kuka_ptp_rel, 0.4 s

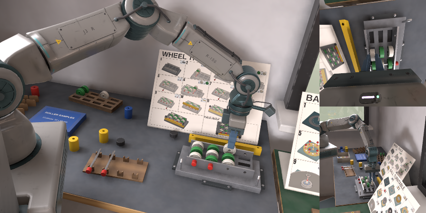R joints 56 72 -46 69 52 59 8, 187 -631 84, 1 -1 -100, -91 42 -1, 13. Torso joints 599. Base. Camera -526 -219 648, 85 -20 -50, -19 -98 7

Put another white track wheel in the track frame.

PTP_REL {A1 0.23, A2 0.26, A3 0.17, A4 -0.07, A5 0.08, A6 -0.25, A7 -0.17}
GRIP(6.1)
